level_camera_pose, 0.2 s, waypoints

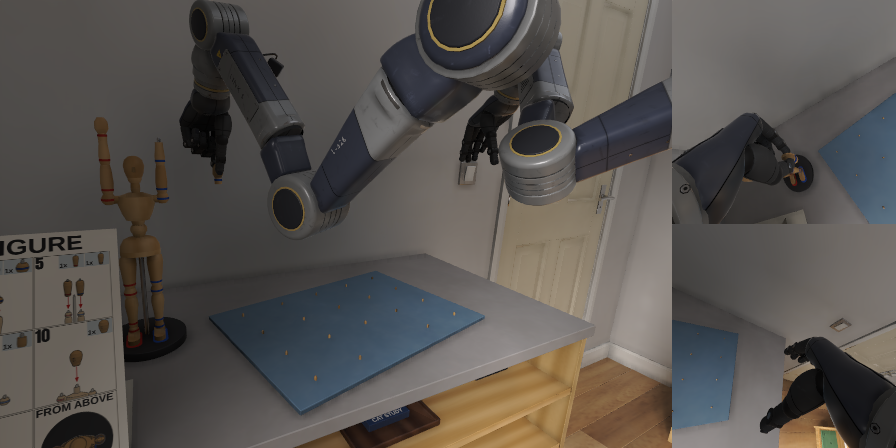R 323 26 835, 0 100 0, -19 0 98, 96, tips 15 -12 123, 21 106 124, 4 106 125, -13 107 122, -28 104 102. L -219 58 686, 6 99 -8, 55 -11 -83, 0, tips 15 -36 124, 16 -57 125, 6 -44 69, -10 -41 62, -21 -40 55. Base. Camera 394, 1 22 97, 100 -4 0
R581506459500600500481500598096t500500500i500500500m500500500r500500500l500500500 L445514422506599492555489417000t500500500i500500500m500500500r500500500l500500500 B500500500

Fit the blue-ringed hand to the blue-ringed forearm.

L438505420506600492554490416000t500498499i500503499m500500499
